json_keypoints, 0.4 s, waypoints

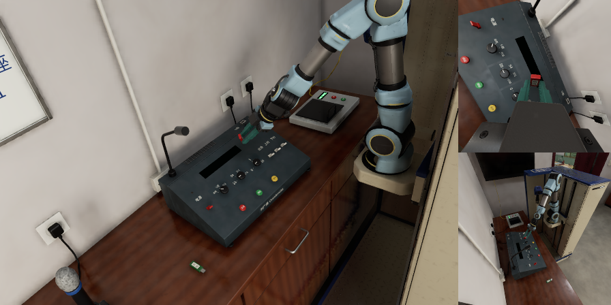R 340 -559 246, 14 -65 -74, -54 -68 49, 18. Camera 1097 134 954, -56 -58 -60, -63 76 -15
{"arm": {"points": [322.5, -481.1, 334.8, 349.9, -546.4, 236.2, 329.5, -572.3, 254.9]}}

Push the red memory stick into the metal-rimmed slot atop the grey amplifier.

{"arm": {"points": [252.3, -542.4, 331.4, 267.2, -621.5, 241.9, 249.8, -629.2, 248.0]}}
